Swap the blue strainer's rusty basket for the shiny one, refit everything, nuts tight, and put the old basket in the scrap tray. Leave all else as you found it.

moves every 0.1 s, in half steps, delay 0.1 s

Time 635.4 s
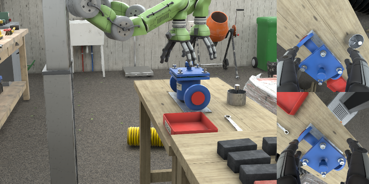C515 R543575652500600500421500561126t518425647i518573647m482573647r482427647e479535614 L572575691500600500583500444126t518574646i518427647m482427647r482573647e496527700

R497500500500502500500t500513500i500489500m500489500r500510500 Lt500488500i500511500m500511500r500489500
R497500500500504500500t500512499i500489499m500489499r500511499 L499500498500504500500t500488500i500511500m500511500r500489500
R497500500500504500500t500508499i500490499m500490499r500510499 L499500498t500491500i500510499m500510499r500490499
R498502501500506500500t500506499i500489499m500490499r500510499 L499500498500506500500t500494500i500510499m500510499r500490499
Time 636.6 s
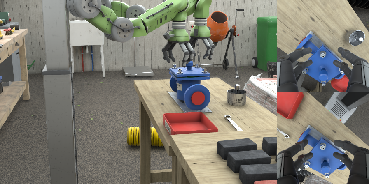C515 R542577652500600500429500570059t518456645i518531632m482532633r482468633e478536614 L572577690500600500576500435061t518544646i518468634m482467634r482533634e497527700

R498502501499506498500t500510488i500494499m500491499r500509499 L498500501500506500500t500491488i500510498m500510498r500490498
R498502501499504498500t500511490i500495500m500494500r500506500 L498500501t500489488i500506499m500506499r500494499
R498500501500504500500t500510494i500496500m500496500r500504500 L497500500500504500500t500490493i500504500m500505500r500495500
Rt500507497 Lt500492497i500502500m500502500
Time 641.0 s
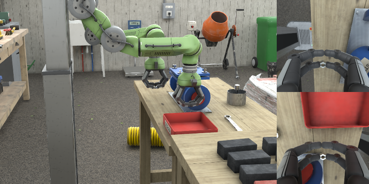C515 R550620615499600500401499487000t518491627i518505626m482514630r482486630e475546608 L518617674500600501599500513000t518510628i518495626m482487630r482515630e448553707

R497542500 L498564501t500499500i500501500m500509496r500492496
R496528501 L498542501t500497498i500504497m500511494r500490494
R498514501t500497501i500503501m500494496r500506496 L497518500t500500499i500500499m500506496r500493496
Rt500492502i500511503m500501499r500499499 Lt500506501i500491502m500498498r500500499
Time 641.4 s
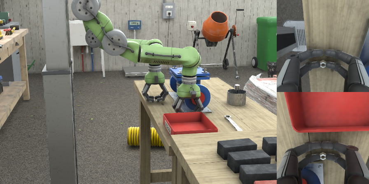C515 R550629615499600500401499487000t518491627i518505626m482514630r482486630e475548608 L518629674500600501599500513000t518510628i518495626m482487630r482515630e449555707

Rt500489503i500515504m500506500r500494500 L498500501t500510503i500485504m500493500r500505501
R497498500i500513504m500507501r500493501 L498500501i500486504m500492501r500506501
Rm500507501r500494501 Lm500493501r500506501
Rm500503501r500497501 Li500496501m500497501
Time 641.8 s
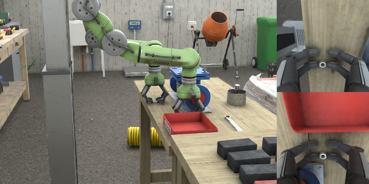C515 R550629615500600500401500487023t518480630i518519630m482519630r482480630e475548608 L518629674501600500599499513022t518520630i518481630m482481630r482519630e449555707

Lt500501500m500498500r500501500
Ri500501500
hold
Lm500501500
Lm500501500
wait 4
R500498500 L500500500
hold
hold
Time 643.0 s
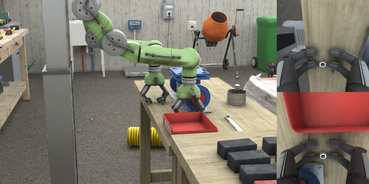C515 R550629615500600500401500487026t518479630i518521631m482521631r482479631e475548608 L518629674500600500599499513026t518521630i518479630m482479630r482521630e449555707

R498500501
hold
R498496501 L498496501
R498484501 L498476501
R497468500 L498450501
R497450500 L498422501
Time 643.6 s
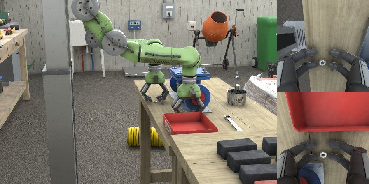C515 R550626615500600500401500487026t518479630i518521631m482521631r482479631e475547608 L518624675501600500599499513026t518521630i518479631m482479630r482521630e448554707

R497436500 L497400500
R498426501 L499390498
R498420501 L502390499
R498420504500502500500 L508390501501502502500
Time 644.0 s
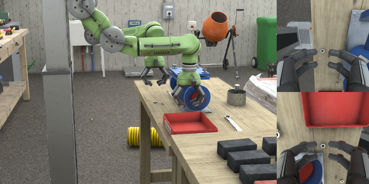C515 R550611615500600500401500487026t518479630i518521631m482521631r482479631e473543608 L518602675501600500599499513026t518521630i518479631m482479630r482521630e448550707

R497422509500506500500t500497500i500503500m500502500r500498500 L519392506501508502500t500503500i500497500m500497500r500503500
R496426522498512501500t500496500i500504500m500504500r500496500 L538400513501516502500t500504500i500496500m500496500r500504500
R494430533498518501500 L557414519501522502500
R490438546501528502500e505476504 L578434524500530500500e537472486
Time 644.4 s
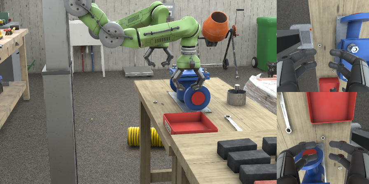C515 R549595619501600499400501495033t518476630i518524631m482524631r482476631e473539608 L526582677500600500600500503033t518524631i518476631m482476630r482524631e457541704

R487450558501536502500 L593456528500536500500
R486462568500540500500 L601476529501540502500
R487472572500544500500 L605488532501540502500
R485476574501546502500 L605496532502540499500
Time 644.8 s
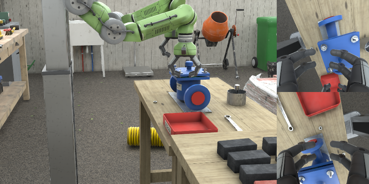C515 R546586633501600499403501524034t518475630i518525631m482525631r482475631e474537610 L546575683499600500597501475034t518525630i518475631m482475630r482525631e475534700

R484478575501546502500 L605498532500542497500
R483480570501542502500 L599504531500540497500
R485484562503538500500 L591510529500536497500
R489488547502528499500 L561524518499526496500
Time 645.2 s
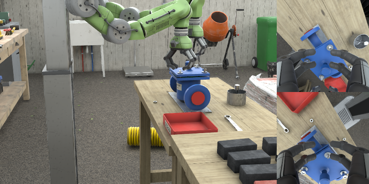C515 R544582648500600500415501553034t518475630i518525631m482525631r482475631e477537613 L568576690498600500586502449034t518525630i518475631m482475630r482525631e494529700

R492492530500520500500 L530534508499514496500
R493494515 L508526501
hold
L496500498
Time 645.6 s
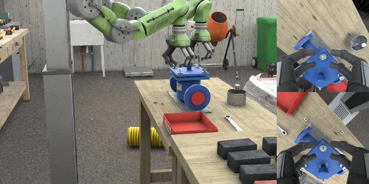C515 R543581652500600499420501561034t518475630i518525631m482525631r482475631e478537614 L572581691500600500583500444034t518525630i518475631m482475630r482525631e497530700

hold
hold
hold
R500500500
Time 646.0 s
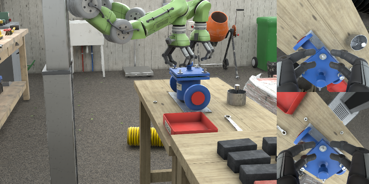C515 R543581652500600499420500560034t518475630i518525631m482525631r482475631e478537614 L572581691500600500583500444034t518525630i518475631m482475630r482525631e496531700

R500500500
hold
hold
R497506500 L497506500
R496514501 L496516498
